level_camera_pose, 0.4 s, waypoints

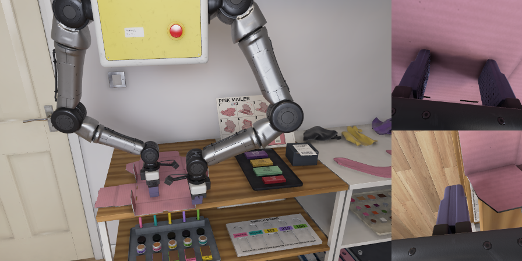R -16 625 870, -2 99 14, -17 -14 98, 0. L -199 662 1009, 0 100 0, 16 0 -99, 63. Base. Camera 677, -1 37 93, 100 3 0
R496656467498599514483486598000 L450666502500600500516500401063 B500500500

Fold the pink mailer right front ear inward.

R493649477500600504484496599000 L450668502500600500517500401064
